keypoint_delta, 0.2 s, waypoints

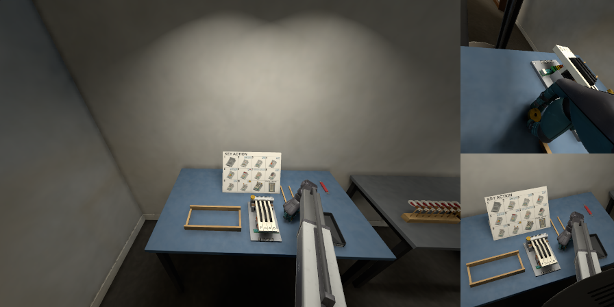R 370 855 565, 7 100 3, -89 7 -45, 20, tips 15 28 122, 24 63 123, 6 64 123, -8 29 64, -17 30 56. Base. Camera 872, 0 56 83, 100 0 0

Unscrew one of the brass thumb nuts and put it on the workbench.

R500500500504500502496500498t500497500i500503500m500503500r499501499l501500501 B500500500
